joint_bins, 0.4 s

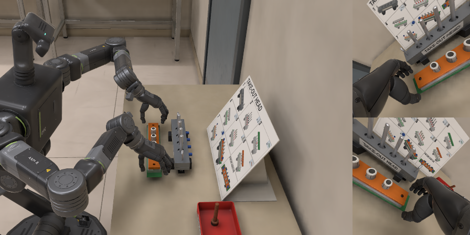R joints 98 33 -88 116 -126 79 -106, 500 -51 874, 2 1 -100, 98 20 2, 63, tips 15 7 124, 21 85 125, 4 86 125, -12 86 121, -27 89 109. L joints 95 64 -85 135 52 -88 83, 440 239 875, 2 1 -100, -98 -21 -2, 62, tips 15 -8 125, 21 -85 125, 4 -86 125, -13 -86 122, -28 -89 109. Torso joints 192. Base. Camera 689 -1034 1773, -10 82 -56, 99 14 3

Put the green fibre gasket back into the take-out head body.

120 128 122 128 117 123 132 169 128 128 128 128 128 128 128 128 128 128 128 128 128 128 128 117 128 122 128 113 134 132 166 128 128 128 128 128 128 128 128 128 128 128 128 128 128 128 128 128 128 128
